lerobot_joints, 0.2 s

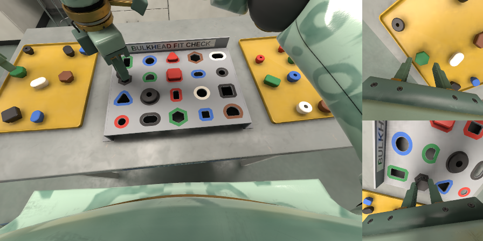R joints 112 -13 -86 72 -123 115 104, 460 140 79, 0 1 -100, -83 -55 0, 27. L joints 103 71 -79 85 131 -122 15, 526 487 59, 0 0 -100, -66 -76 1, 50. Torso joints 199. Base. Head -2 66. Camera 190 -2 358, 41 -2 -91, -4 -100 0
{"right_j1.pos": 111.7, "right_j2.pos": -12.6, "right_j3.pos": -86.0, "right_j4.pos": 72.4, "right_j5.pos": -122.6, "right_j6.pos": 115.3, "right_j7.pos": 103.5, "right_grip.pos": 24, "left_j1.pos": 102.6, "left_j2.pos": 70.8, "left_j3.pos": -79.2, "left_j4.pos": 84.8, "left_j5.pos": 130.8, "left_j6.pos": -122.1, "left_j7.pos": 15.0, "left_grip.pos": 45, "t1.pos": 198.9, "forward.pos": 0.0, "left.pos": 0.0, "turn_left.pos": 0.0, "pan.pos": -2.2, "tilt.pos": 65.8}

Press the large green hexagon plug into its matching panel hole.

{"right_j1.pos": 111.7, "right_j2.pos": -12.6, "right_j3.pos": -86.0, "right_j4.pos": 72.4, "right_j5.pos": -122.6, "right_j6.pos": 115.3, "right_j7.pos": 103.5, "right_grip.pos": 0, "left_j1.pos": 102.6, "left_j2.pos": 70.7, "left_j3.pos": -79.3, "left_j4.pos": 84.7, "left_j5.pos": 130.8, "left_j6.pos": -122.1, "left_j7.pos": 15.0, "left_grip.pos": 45, "t1.pos": 198.9, "forward.pos": 0.0, "left.pos": 0.0, "turn_left.pos": 0.0, "pan.pos": -2.2, "tilt.pos": 65.8}
